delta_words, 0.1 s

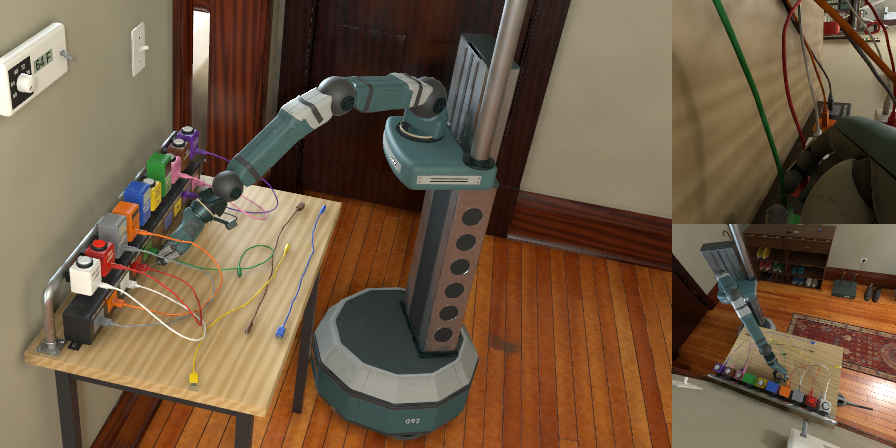R -296 1187 1588, -70 71 10, -14 1 -99, 5, tips 18 32 107, 18 61 108, 6 43 75. Base. Camera 1216, 6 55 83, 99 -11 0

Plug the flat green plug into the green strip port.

R up 1 away 1 tipaway 0 close 3t500502500i500498500m500500500 B500500500
